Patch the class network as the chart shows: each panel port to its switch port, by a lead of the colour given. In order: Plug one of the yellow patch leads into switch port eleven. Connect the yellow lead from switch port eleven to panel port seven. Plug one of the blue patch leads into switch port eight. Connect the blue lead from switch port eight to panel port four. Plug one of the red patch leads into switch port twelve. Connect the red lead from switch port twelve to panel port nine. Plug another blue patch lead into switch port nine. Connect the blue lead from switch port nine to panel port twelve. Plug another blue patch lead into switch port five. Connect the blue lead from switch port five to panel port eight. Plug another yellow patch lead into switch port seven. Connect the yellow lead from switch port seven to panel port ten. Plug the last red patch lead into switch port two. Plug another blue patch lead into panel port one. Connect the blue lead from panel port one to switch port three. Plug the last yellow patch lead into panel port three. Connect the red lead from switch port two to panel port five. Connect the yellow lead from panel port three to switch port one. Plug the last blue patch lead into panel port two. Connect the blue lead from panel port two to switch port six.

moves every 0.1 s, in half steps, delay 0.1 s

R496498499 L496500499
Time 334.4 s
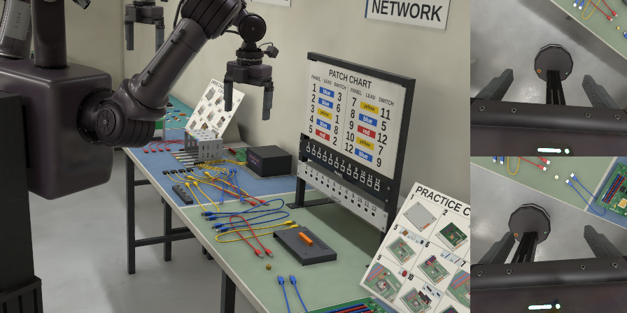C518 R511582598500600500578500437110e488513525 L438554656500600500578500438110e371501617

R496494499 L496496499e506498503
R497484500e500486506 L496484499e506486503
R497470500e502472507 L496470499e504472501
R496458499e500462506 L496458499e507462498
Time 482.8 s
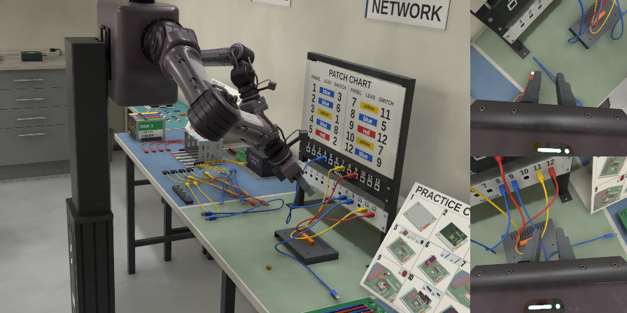C518 R560642619566575505507501400023e490568539 L532629707538591481456500410023e448575767

R484494450499536501500
R484494450499536501500
R484494450499536501500
R484494450501536501500
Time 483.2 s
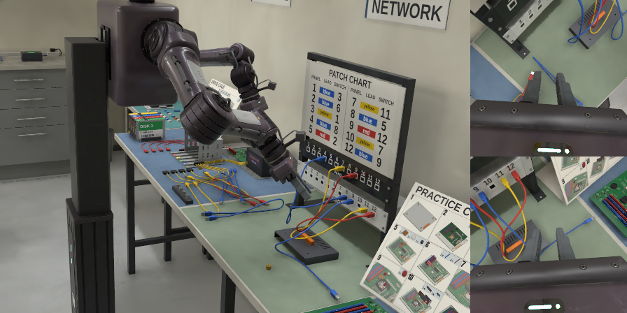C518 R557641608563576487479500402023e485572539 L531629707538591481456500410023e448575767

R484494450501538501500
R485494448499538501500
R484494450499536501500
R484496450500536503500
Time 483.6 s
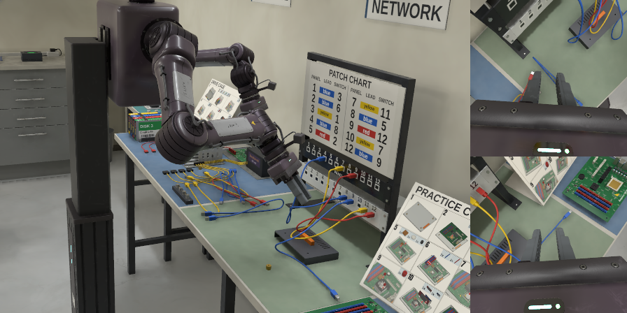C518 R554640596556577470453501412023e470586544 L531629707538591481456500410023e448575767

R485496451500536503500
R494504454500538500500
R507520460500538500500
R523540466501536501500
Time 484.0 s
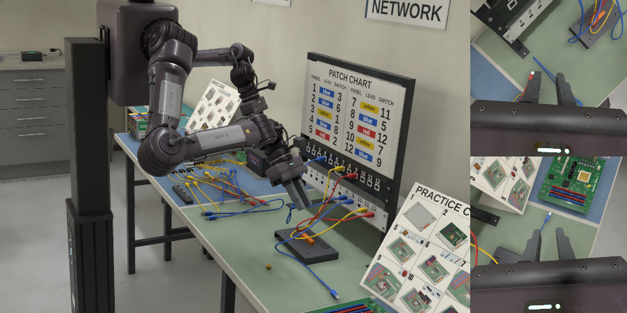C518 R553642586545578456430500429023e463595551 L531629707538591481456500410023e448575766

R538558473501536501500
R548568477501536501500
R550572478501536501500
R546572480501534499500
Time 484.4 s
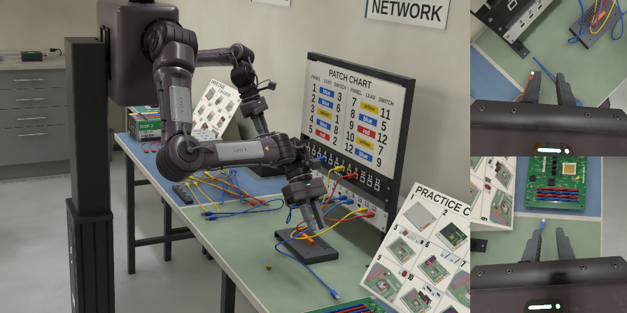C518 R564657580529579446413499452023e475600559 L532629707538591481456500410023e449575766

R544572481501532499500
R536570481503524500500
R522570485501514499500
R509560490501508499500
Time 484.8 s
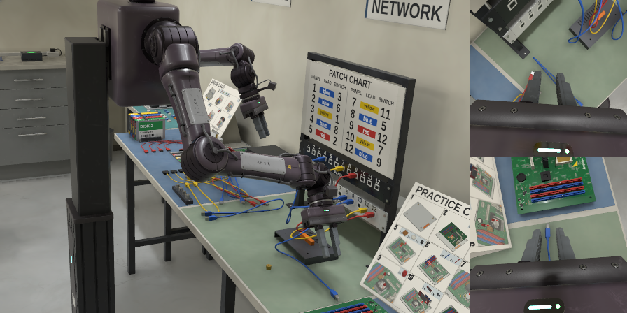C518 R572674576518579442405500469023e487601566 L532629707538591482456500410023e448575767

R504540493e525494512
R500524497
hold
R496500502
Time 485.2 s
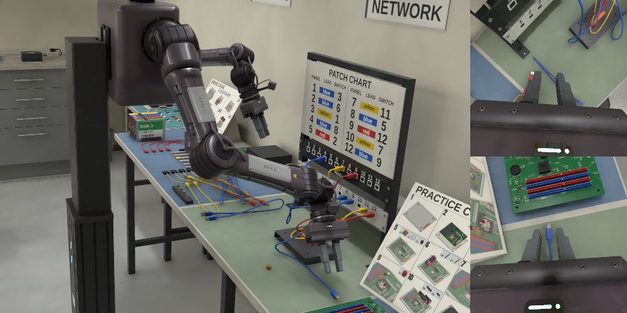C518 R573680575518580442404500471023e490601567 L531629707538591482456500410023e448575767

hold
hold
hold
R501522499492502490500
R504548493486502479500
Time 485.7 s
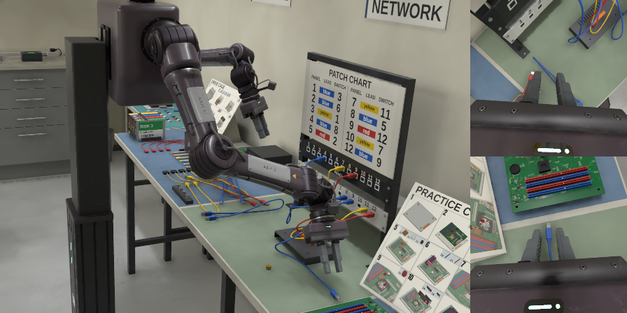C518 R573681575519579442404501471023e492600567 L531629707538591481456500410023e448575767

R504552490486502479500
R502546491491502486500
R500534497
R499520499
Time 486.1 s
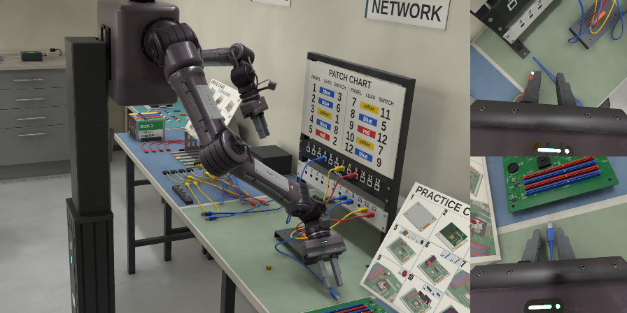C518 R574693573526571435404510472023e497600571 L532629707538591482456500410023e448575767

R497510500
hold
hold
R497496500499500499500
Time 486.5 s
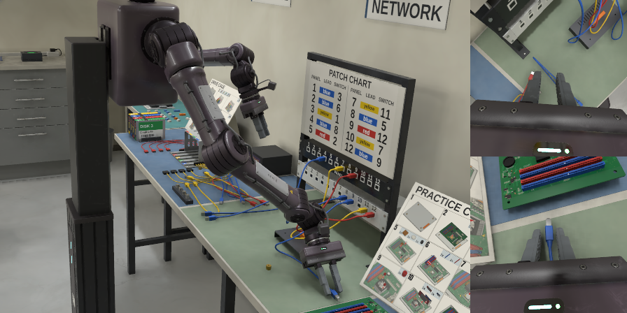C518 R574695573527571435405510472023e497600572 L531629707538591481456500410023e448575767

hold
hold
R500498492
R501498484
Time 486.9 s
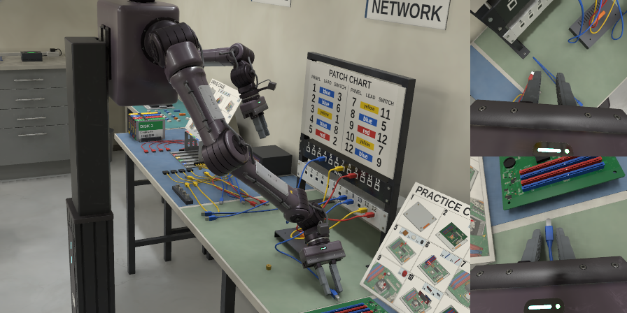C518 R575695573527571435405511472023e497600572 L531629707538591481456500410023e448575767

R499498489
hold
hold
hold
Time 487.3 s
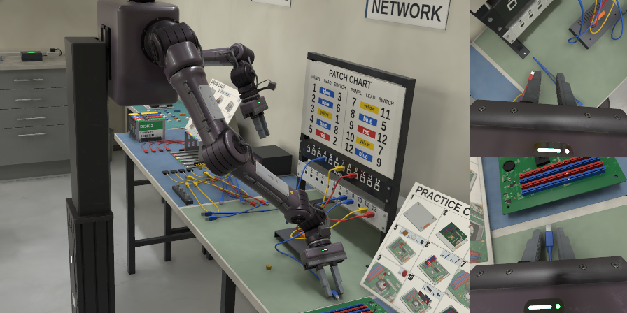C518 R575695571527571435405510472023e497600572 L531629707538591481456500410023e448575767

hold
R499496501500500500477
hold
R497498500
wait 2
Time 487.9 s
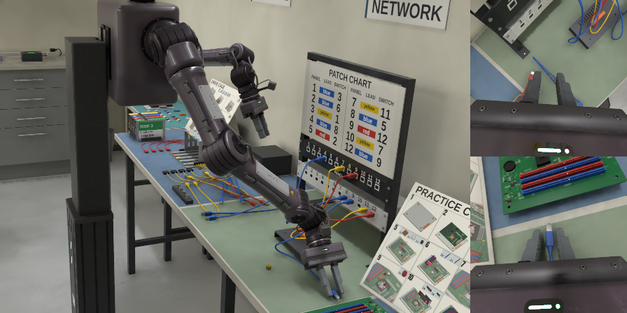C518 R575695571527571435405510472019e497600572 L531629707538591481456500410023e448575767

hold
hold
hold
R496472504
R495446509
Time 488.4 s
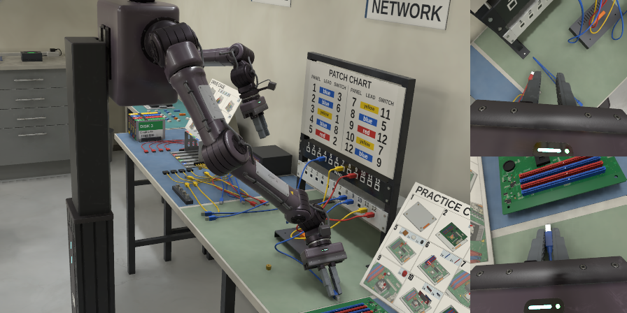C518 R575694571527571435405510472011e497599570 L532629707538591481456500410023e448575767

R496434513501494499500
R496436516500486497500
R499442518501476496500
R502452521503468494500e501460452
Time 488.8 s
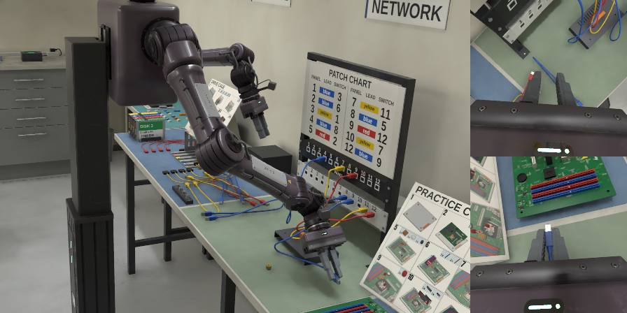C518 R575680574533571438407512464011e493594560 L531629707538591481456500410023e448575767

R504456522503466494500
R504456522503464494500
R503456524504462493500
R503458524504462493500
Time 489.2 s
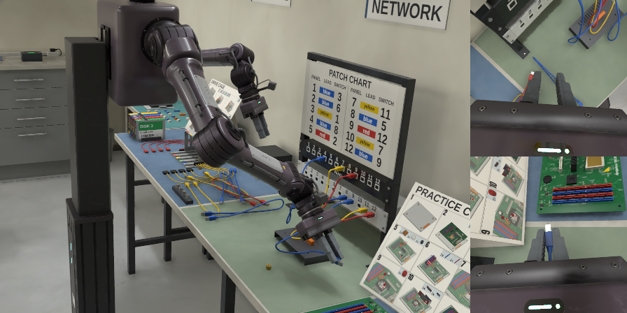C518 R576671579552570451421517441011e494582549 L532629707538591481456500410023e448575767

R503458524504464496500
R503456524504464496500
R503456524507462495500
R504456522507462495500
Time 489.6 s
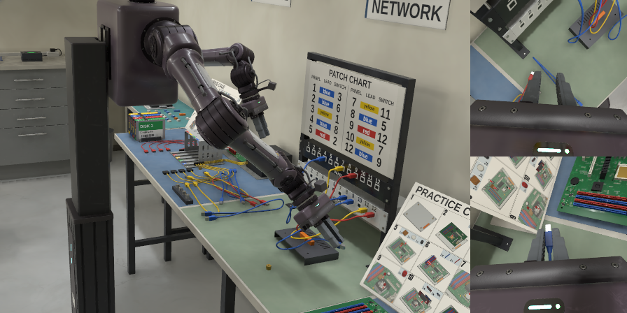C518 R577662584566569470442522422011e495568542 L531629707538591481456500410023e448575767

R505456524507462495500
R503458524507462495500
R503458524506464497500
R504456522507464498500
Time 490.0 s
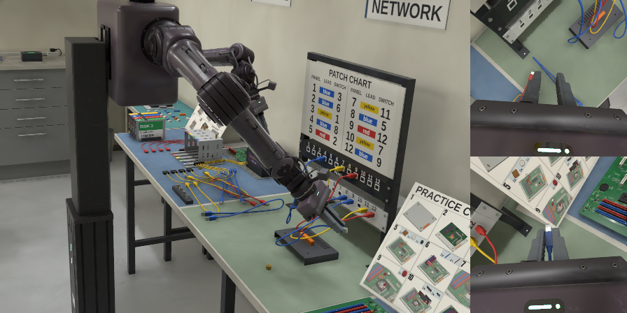C518 R578652589573568494467528410011e496554538 L531629707538591481456500410023e448575767

R505456524507464498500
R503458524508464497500
R502464521515468498500
R502472518523474499500
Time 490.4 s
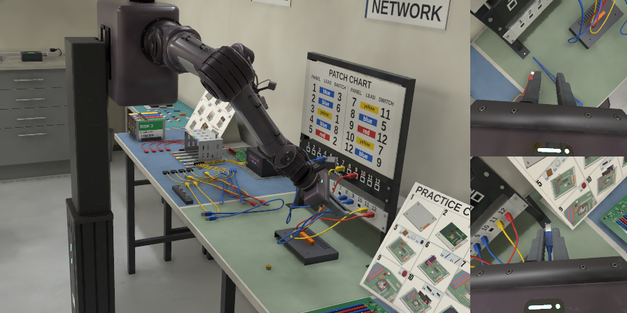C518 R579643594572566519493534406011e496542537 L532629707538591481456500410023e448575767

R501480514527480500500
R499484510531484501500
R499486510536486503500
R499486513537486504500
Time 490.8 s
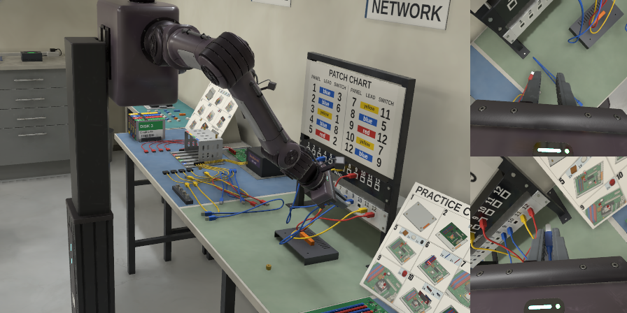C518 R580639597567560543506554416011e496539537 L531629707538591481456500410023e448575767

R499488513536486505500
R499488513534488504500
R499488513534488504500
R499486513534486507500
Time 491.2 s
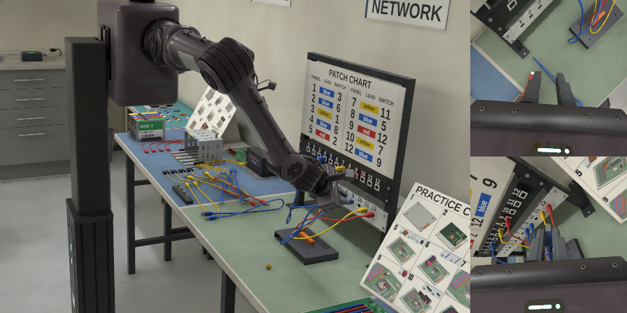C518 R580637600560548565511575435011e496544537 L532629707538591481456500410023e448575767

R499486513534486507500
R499488513534486507500
R499488513534486510500
R499486513534486510500
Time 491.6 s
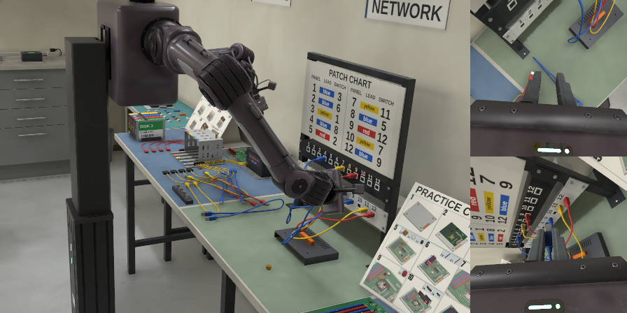C518 R581635602549531581511590458011e495555538 L531629707538591481456500410023e448575767

R498488514534486510500
R498488514533486511500
R501488514533486511500
R502490515530488511500
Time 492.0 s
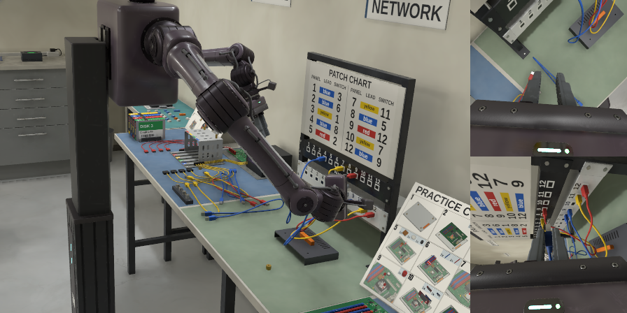C518 R581633605538513592506599484011e495569542 L531629707538591482456500410023e448575767

R514498523522492509500
R527508530514494505500
R539518538507496504500
R546524545
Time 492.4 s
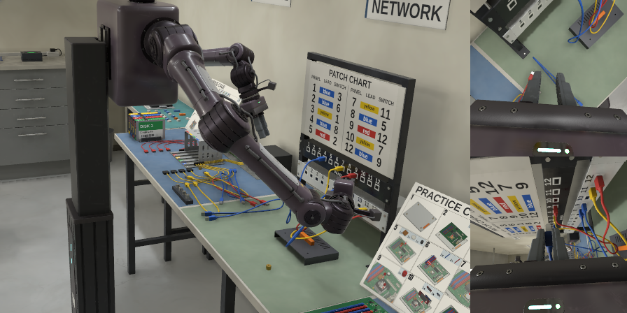C518 R586634610531500595500600500011e499580551 L531629707538591482456500410023e448575767

R546520542
R540514534
R532508524
R526502516
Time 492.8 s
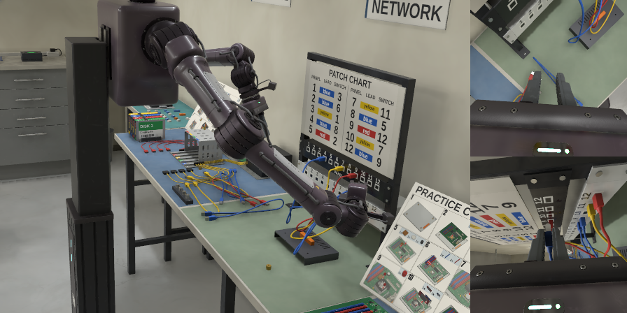C518 R596638619531500595500600500011e507585562 L532629707538591481456500410023e448575767

R519498509
R510496507
hold
hold
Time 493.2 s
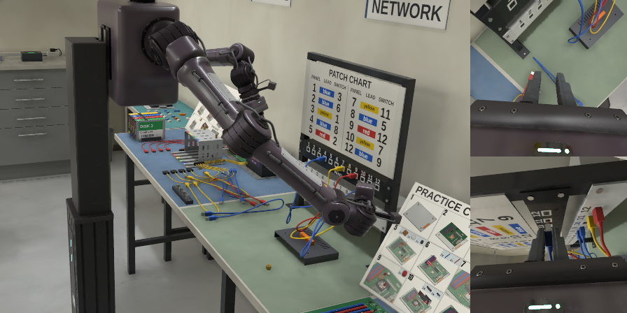C518 R601639621531500595500600500011e510585565 L532629707538591482456500410023e448575767

hold
hold
hold
R494496500
hold
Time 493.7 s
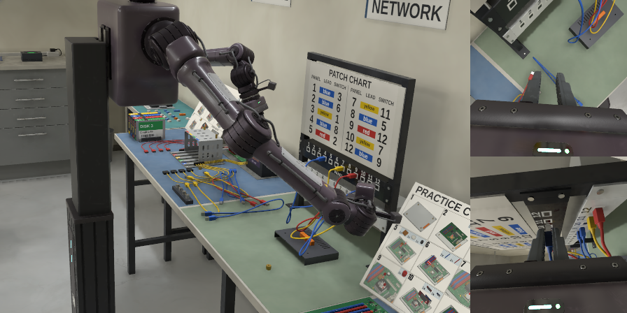C518 R601639621531500595500600500011e510585565 L531629707538591482456500410023e448575767

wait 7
R496498502
hold
hold
R496496502
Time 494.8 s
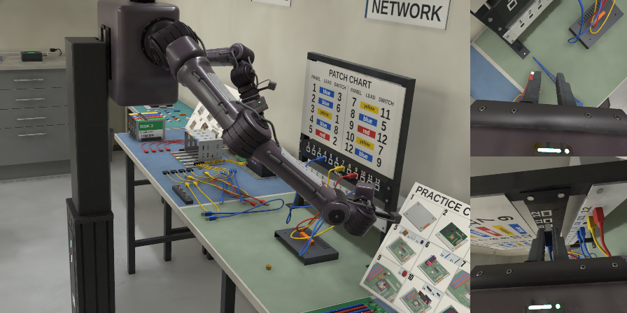C518 R600639621531500595500600500011e510585565 L532629707538591481456500410023e448575767

hold
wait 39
R506498505
R516498512
R519496515
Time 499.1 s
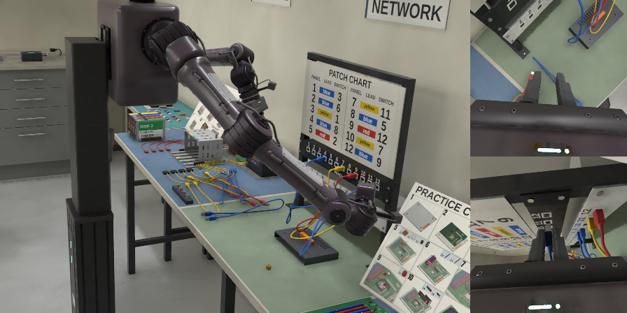C518 R603639622531500595500600500011e511586568 L531629707538591482456500410023e448575767

R516496512
R513496509
R512496508
R510498507500502500500
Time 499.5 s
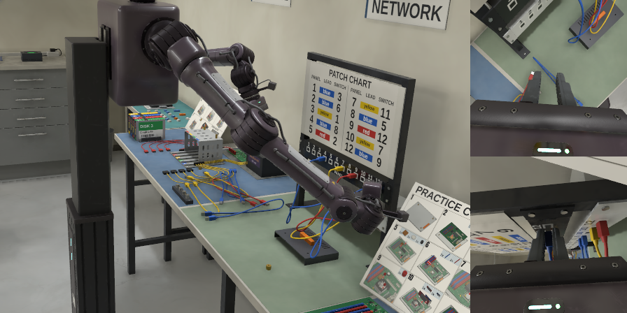C518 R606638624530500595500600500011e515586574 L531629707538591482456500410023e448575767

R513498506
R509498505
R507498504
hold
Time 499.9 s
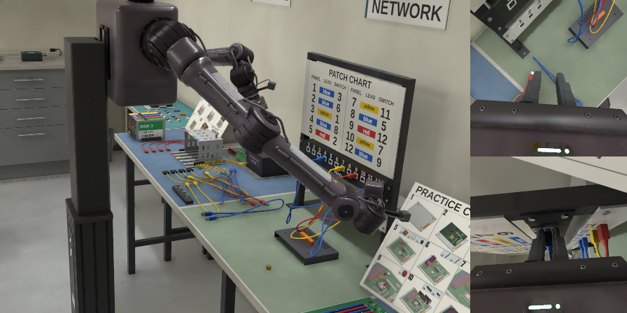C518 R607638624530500595500600500011e517586577 L531629707538591482456500410023e448575766

hold
hold
hold
R507498504500504500513
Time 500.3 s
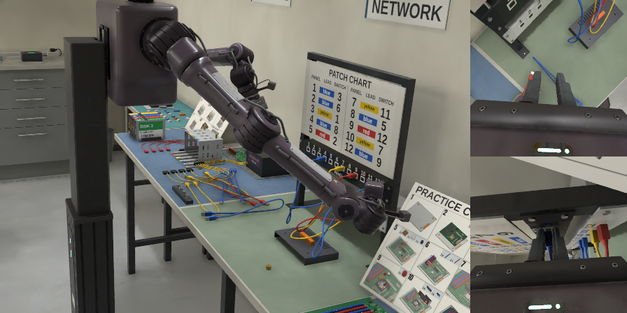C518 R607638624530500595500600500011e517586578 L531629707538591482456500410023e448575766

hold
hold
hold
hold
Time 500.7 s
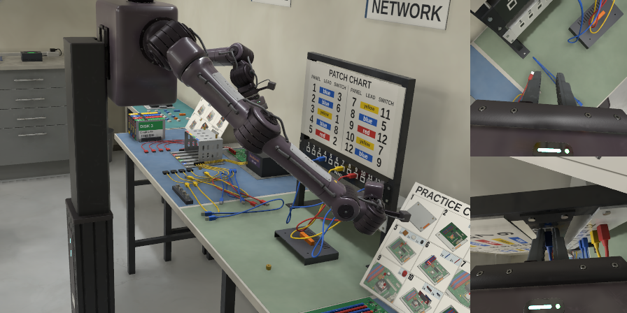C518 R607638624530499595500600501014e517586578 L531629707538591482456500410023e448575766

hold
hold
hold
R499506501
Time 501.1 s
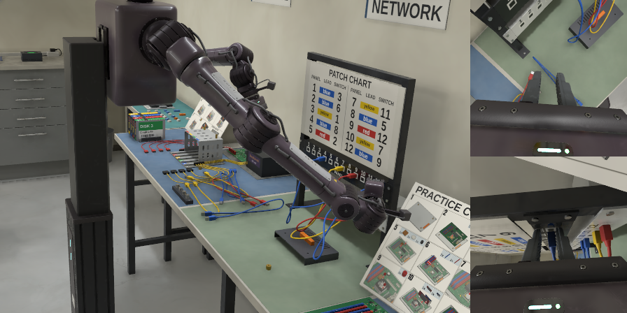C518 R607637624531499595500600501022e517586578 L531629707538591481456500410023e449575766

R484506496
R478504494497502500476
R483496492499500499500
hold
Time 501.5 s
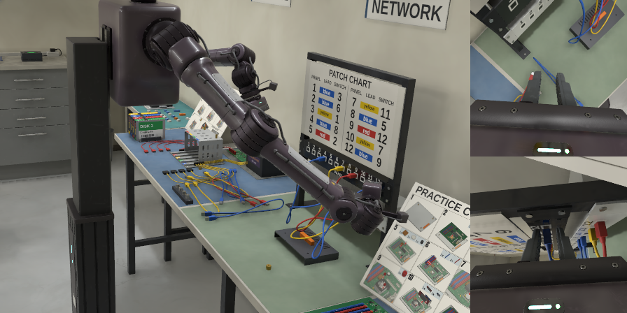C518 R605639623531500595500600500024e513586571 L532629707538591481456500410023e448575767

hold
hold
hold
hold
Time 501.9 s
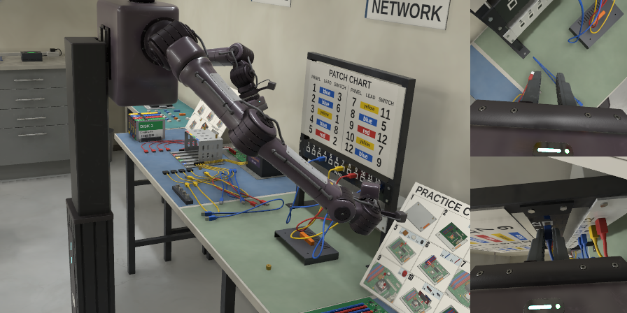C518 R605639623531500595500600500011e513586571 L531629707538591481456500410023e448575767

hold
hold
hold
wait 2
R512498505500504500500
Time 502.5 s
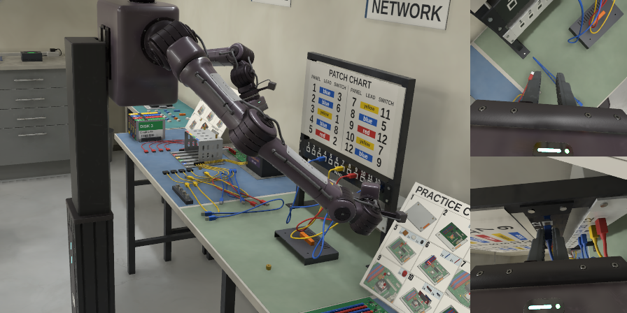C518 R605639623531500595500600500011e513586571 L531629707538591481456500410023e448575767

R523498507
R532498510499506501500
R537498510499510501500
R531498507
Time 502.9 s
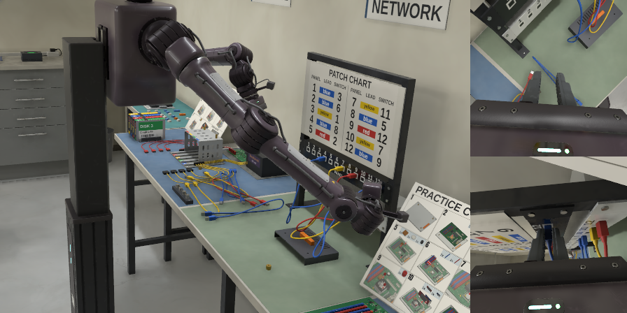C518 R606638623530500595499600501011e517586578 L530628707538590481456500410023e449575766

R529498504
R521498503499508499500
R511498502499506499500
R503498503499504499500
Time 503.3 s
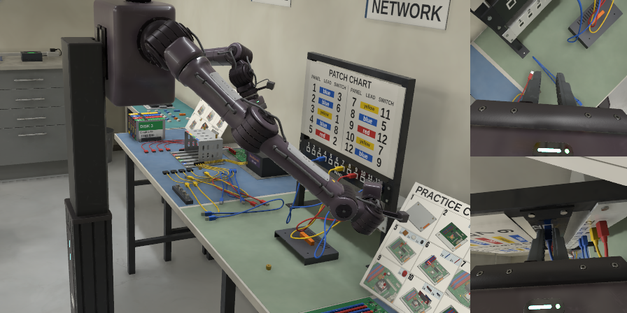C518 R606638623531500595500600500011e516586576 L531628707538590481456500410023e449575766

R496498502499502499500
hold
R497498503500500500500
hold
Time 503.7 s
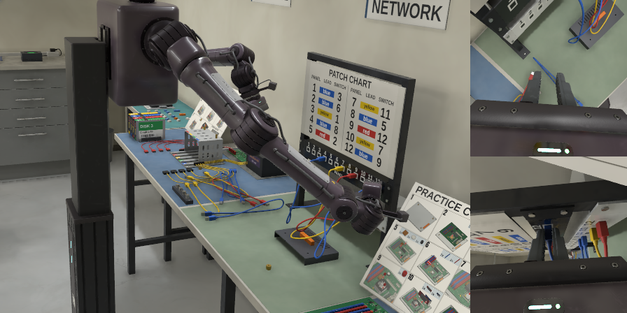C518 R606638623531500595500600500011e515586573 L532629707538591482456500410023e448575767

hold
R497498503500502500512
hold
hold
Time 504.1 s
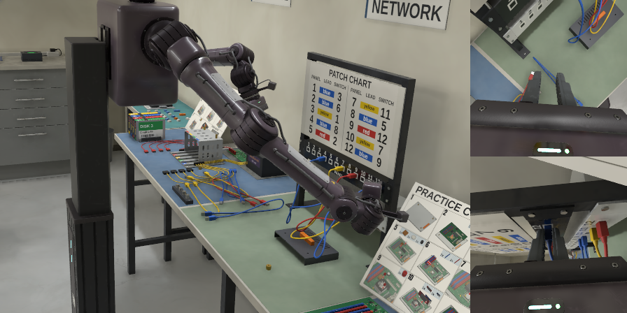C518 R606638623532499595500600501011e514586572 L531629707538591482456500410023e448575767

hold
hold
hold
R493496499
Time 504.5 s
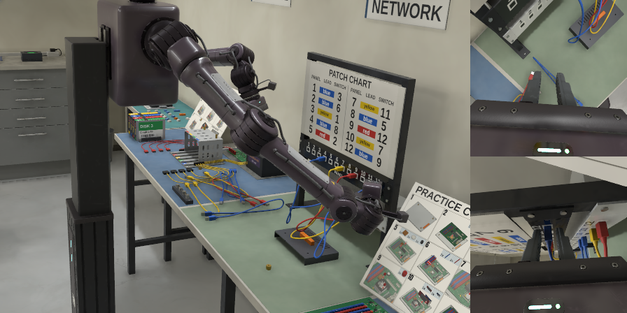C518 R606639623532499595500600501023e514586572 L532629707538591481456500410023e448575767

R487496485
R480496468
R475496459499500499500
R471496452496500499500
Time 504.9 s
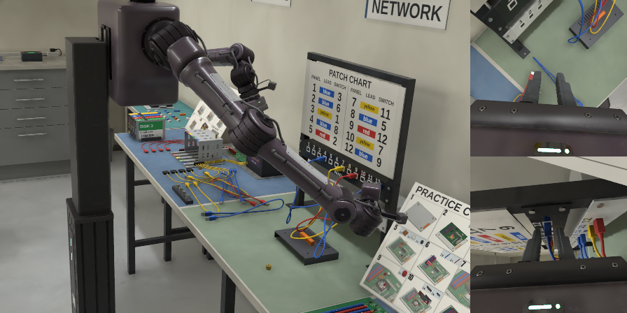C518 R604639618532500595500600500023e511585568 L531629707538591481456500410023e448575767

R465492449488498495500
R458486448481498491500
R454484453474498487500
R453486460470496486500
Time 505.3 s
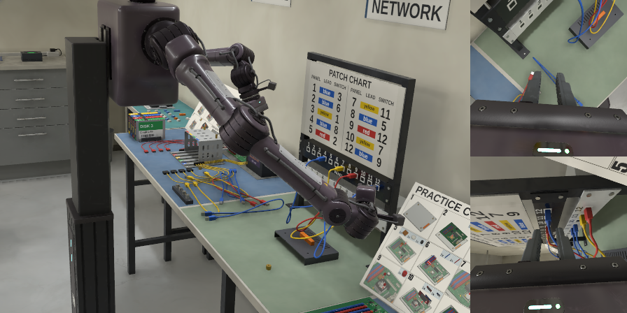C518 R596637607531509595505599489023e504577552 L532629707538591481456500410023e448575767

R458492472468492487500
R467496483468490487500
R470498489468490484500
R470500489467490486500
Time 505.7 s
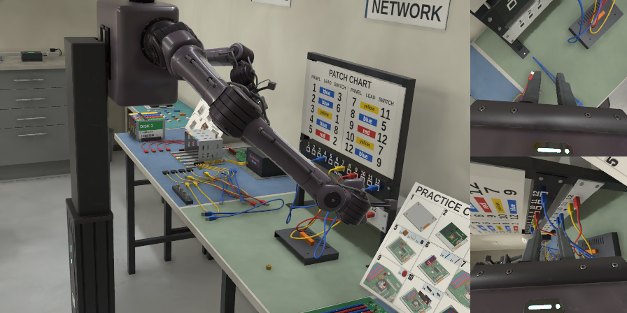C518 R589636601528528592517593466023e502562543 L531629707538591482456500410023e448575767

R470498489468490487500
R467496489470490486500
R467498489468490484500
R468500490468490484500
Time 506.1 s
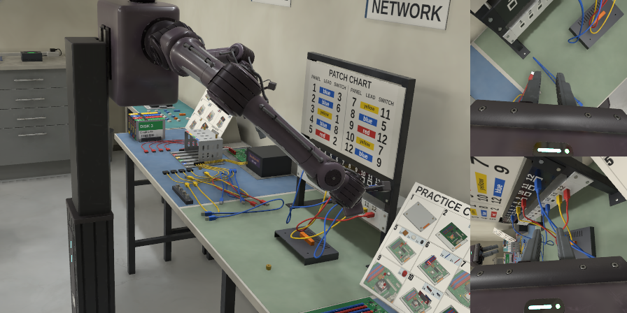C518 R582636598526547584530579447023e499550539 L532629707538591481456500410023e448575767

R469500493470488486500
R466500496470488486500
R465500503470486486500
R461500510470484486500
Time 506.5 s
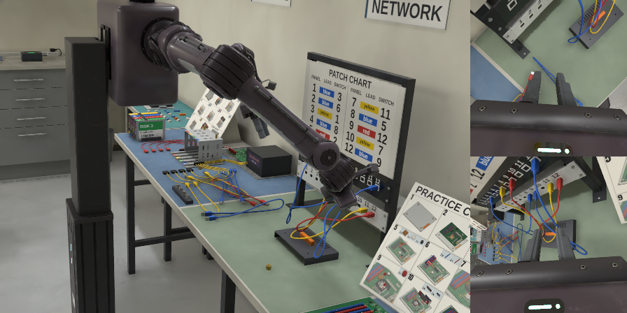C518 R576637597526563573543560433023e495542536 L532629707538591481456500410023e448575767

R460500515470482486500
R460500515471482487500
R458500516471484487500
R458502516471484484500
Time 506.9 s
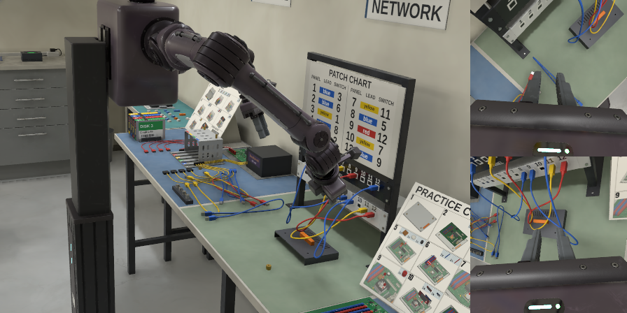C518 R567637599524575561558539429023e492536535 L531629707538591481456500410023e448575767

R458502516472484483500e490492496
R460502517474484484500
R461500519474484484500
R460504515474486484500
